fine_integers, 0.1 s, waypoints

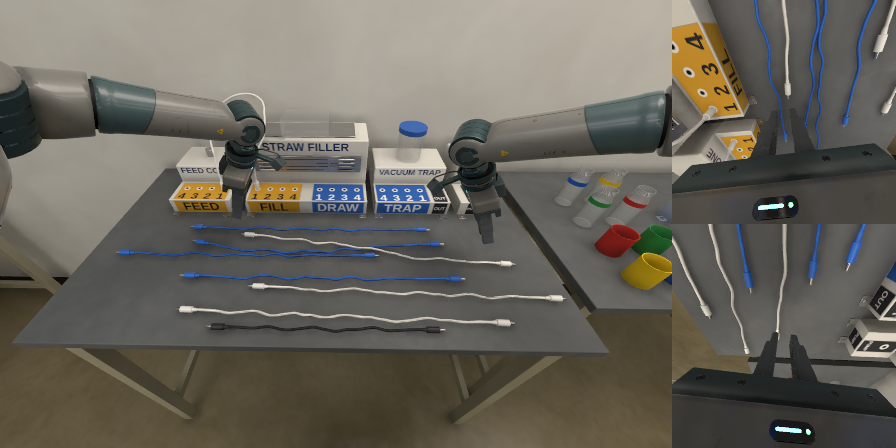R 608 -357 96, -2 -43 -90, 99 -11 3, 22. L 689 275 93, 7 29 -95, -100 1 -7, 22. Base. Camera 140 2 567, 73 1 -69, 2 -100 0
60780,-35688,9592,20802,18530,-4460,2170,68892,27532,9317,-20353,20268,2340,2173,0,0,0

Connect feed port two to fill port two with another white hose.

59624,-40249,8044,20755,18503,-4599,2170,68260,26130,7760,-19423,20457,3609,2173,10,66,-7
